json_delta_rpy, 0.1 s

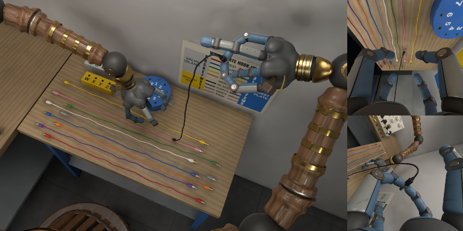R 682 -226 639, -20 90 -38, 86 35 38, 7, tips 0 -14 162, 116 0 176, 0 12 160, -124 0 174. L 637 -23 177, 10 -45 -89, 56 76 -33, 80, tips 0 50 179, 49 0 179, 0 -50 179, -50 0 179. Base. Camera 214 -379 1243, 39 23 -89, 59 -81 5

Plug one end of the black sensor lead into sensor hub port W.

{"right": {"position": {"x": 0.0, "y": 1.2, "z": 3.8}, "grip": 0.00}, "left": {"position": {"x": -4.9, "y": -7.3, "z": -6.8}, "rotation": {"roll": 0.4, "pitch": 0.1, "yaw": 0.4}}}
